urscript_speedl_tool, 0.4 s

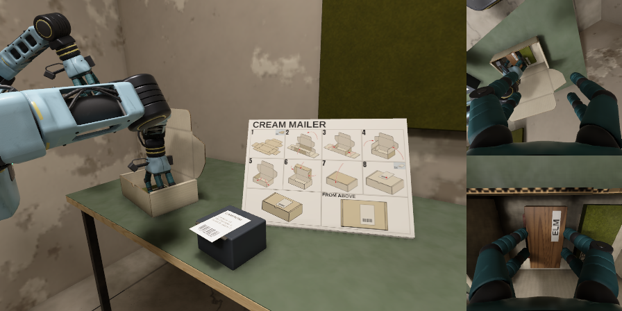R -254 344 832, 0 100 0, -66 0 75, 49, tips 19 -30 130, 19 35 131, -19 34 131, -19 -31 131. L -438 30 883, 27 93 26, -35 -16 92, 77, tips 19 47 131, 19 -47 131, -19 -47 131, -19 47 131. Base. Camera 374, -1 26 97, 100 4 0

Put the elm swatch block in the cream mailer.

speedl(in_tool([0.000, 0.000, 0.000, 0.00, 0.00, 0.00]), a=5) # right
rq_move(126) # right
set_thumb([0.000, -0.051, 0.009]) # right
set_index([0.000, 0.077, 0.015]) # right
set_middle([0.000, 0.077, 0.015]) # right
set_ring([0.000, -0.072, 0.017]) # right
speedl(in_tool([0.000, 0.000, 0.000, 0.00, 0.00, 0.00]), a=5) # left
rq_move(78) # left
set_thumb([0.000, 0.000, 0.000]) # left
set_index([0.000, 0.000, 0.000]) # left
set_middle([0.000, 0.000, 0.000]) # left
set_ring([0.000, 0.000, 0.000]) # left
set_base([0.000, 0.000, 0.000])
